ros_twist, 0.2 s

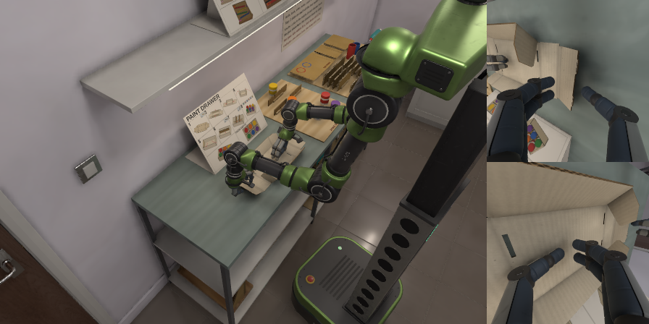R 517 48 883, -10 63 -77, -14 76 64, 12, tips 0 -14 143, 12 15 147, -12 15 147. L 479 293 915, 8 -48 -87, -13 86 -49, 40, tips 0 29 145, 12 -28 146, -12 -28 147. Base. Camera -199 918 2062, 50 -46 -74, -69 -72 -2

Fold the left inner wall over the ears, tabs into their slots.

right_twist: {linear: {x: 0.000, y: 0.000, z: 0.000}, angular: {x: 0.00, y: 0.00, z: 0.00}}
right_gripper: {position: 0.047}
right_thumb: {thumb_x: 0.000, thumb_y: 0.000, thumb_z: 0.000}
right_index: {index_x: 0.000, index_y: 0.000, index_z: 0.000}
right_middle: {middle_x: 0.000, middle_y: 0.000, middle_z: 0.000}
left_twist: {linear: {x: 0.008, y: -0.039, z: -0.068}, angular: {x: -0.52, y: -0.06, z: 0.00}}
left_gripper: {position: 0.040}
left_thumb: {thumb_x: 0.000, thumb_y: 0.000, thumb_z: 0.000}
left_index: {index_x: 0.000, index_y: 0.000, index_z: 0.000}
left_middle: {middle_x: 0.000, middle_y: 0.000, middle_z: 0.000}
cmd_vel: {linear: {x: 0.000, y: 0.000}, angular: {z: 0.00}}
